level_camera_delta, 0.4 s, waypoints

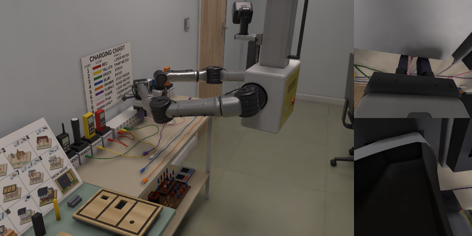R -113 728 1835, -8 100 4, 41 0 91, 24. L -194 724 1658, 1 100 0, 40 0 91, 22. Base. Camera 768, 0 41 91, 100 0 0

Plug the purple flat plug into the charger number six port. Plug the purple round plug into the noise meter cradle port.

R529470511500514500500 L516471464500486501500 B500500500
